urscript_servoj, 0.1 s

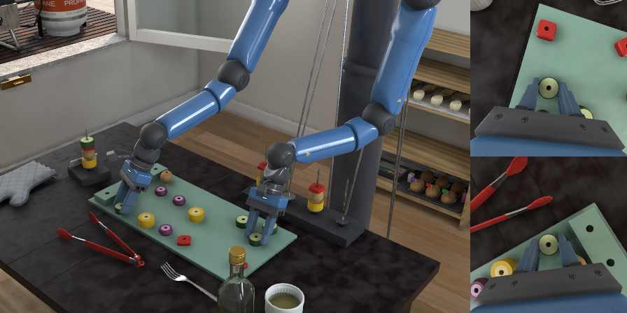R joints 7 27 52 -8 -52 -163, 677 -309 28, 44 -16 -88, -35 -94 0, 39. L joints -24 6 82 -14 -64 -148, 542 67 28, 46 4 -88, 8 -100 0, 39. Torso joints 725. Base. Camera 1609 834 993, -69 -54 -48, -63 77 2
servoj([0.1147, 0.4740, 0.9026, -0.1419, -0.9089, -2.8366]) # right
rq_move(151) # right
servoj([-0.4147, 0.1060, 1.4346, -0.2528, -1.1203, -2.5854]) # left
rq_move(150) # left
set_torso([0.725])
set_base([0.000, 0.000, 0.0000])

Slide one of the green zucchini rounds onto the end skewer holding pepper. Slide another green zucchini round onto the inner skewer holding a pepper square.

servoj([0.1146, 0.4553, 0.9821, -0.1360, -0.9687, -2.8468]) # right
rq_move(161) # right
servoj([-0.4121, 0.0955, 1.4850, -0.2402, -1.1536, -2.5976]) # left
rq_move(161) # left
set_base([0.000, 0.000, -0.0002])
